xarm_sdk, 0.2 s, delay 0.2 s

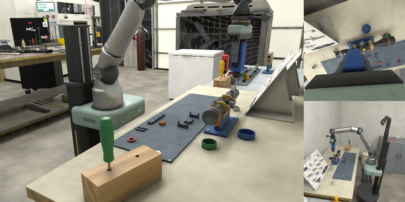R 603 96 257, 0 0 -100, -19 -98 0, 42. Base. Camera 785 -859 378, -48 82 -30, 87 50 -2
arm.set_servo_cartesian([603.0, 95.6, 256.7, 180.0, 0.1, -11.1])
arm.set_gripper_position(324)
base.move(0.0, 0.0, 0.0)

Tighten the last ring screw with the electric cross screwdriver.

arm.set_servo_cartesian([603.0, 95.7, 257.7, 179.9, 0.1, -11.0])
arm.set_gripper_position(12)
